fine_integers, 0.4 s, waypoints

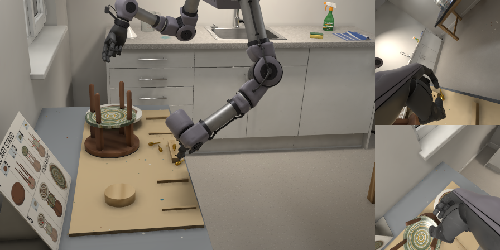R 430 -187 1144, 22 73 -65, 34 -68 -65, 27, tips 16 26 124, 22 68 126, 5 67 125, -11 40 66, -27 38 59. L 199 254 894, 18 -33 -93, 73 68 -9, 11, tips 16 -28 109, 23 -65 110, 5 -44 75, -11 -40 66, -27 -38 59. Base. Camera 533 1659 1629, -22 -89 -39, -97 22 3
42978,-18672,114378,-23024,-2947,-4328,2656,1553,2590,12403,2231,6763,12553,500,6730,12546,-1130,3992,6564,-2704,3754,5908,19884,25364,89430,11024,25926,-3340,1073,1596,-2841,10857,2250,-6475,10950,500,-4354,7465,-1128,-3976,6564,-2708,-3774,5904,0,0,0

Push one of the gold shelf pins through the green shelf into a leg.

42988,-18682,114368,-23015,-2940,-4331,2677,1541,2533,12453,2274,6764,12552,500,6775,12548,-1138,3991,6574,-2737,3765,5875,19902,25341,89430,11063,25889,-3346,1086,1589,-2850,10856,2247,-6454,10984,500,-4312,7496,-1152,-4012,6497,-2715,-3784,5885,-5,-1135,-69
